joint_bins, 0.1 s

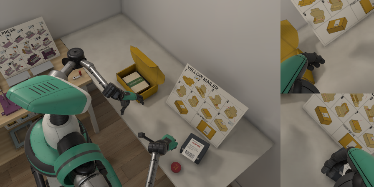R joints 76 84 -69 130 71 -57 28, 450 -241 933, -1 0 -100, 93 38 -1, 32, tips 14 23 124, 24 70 126, 6 70 125, -10 40 66, -21 38 59. L joints 90 48 -85 134 49 -85 92, 429 56 932, -1 -15 -99, -100 -6 2, 96, tips 15 21 118, 21 -115 119, 4 -115 120, -13 -116 116, -28 -113 96. Torso joints 222. Base. Camera 85 -632 2061, 31 53 -79, 86 -51 -1

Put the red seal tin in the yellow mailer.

126 130 127 127 120 127 141 112 128 124 128 128 132 128 128 132 128 128 128 128 128 128 128 128 128 128 128 128 128 128 255 128 128 128 128 128 128 128 128 128 128 128 128 128 128 128 128 128 128 128
